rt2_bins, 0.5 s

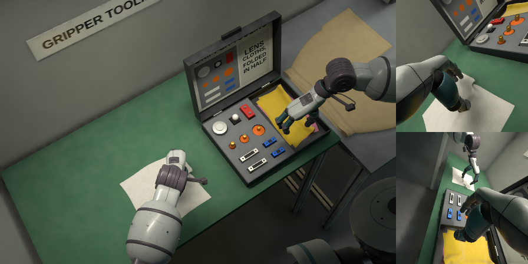R 621 23 157, 0 -1 -100, 3 100 -1, 58, tips 21 19 154, 30 97 154, 6 97 155. L 609 455 52, 1 0 -100, -99 16 -1, 72, tips 22 -14 153, 30 -106 154, 6 -106 154. Base. Camera -41 510 1490, 48 -10 -87, -27 -96 -4

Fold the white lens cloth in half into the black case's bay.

0 105 211 127 127 127 154 131 128 128 128 128 128 128 128 128 128 140 151 132 129 130 69 131 128 123 128 128 134 128 128 132 128 128 128 128
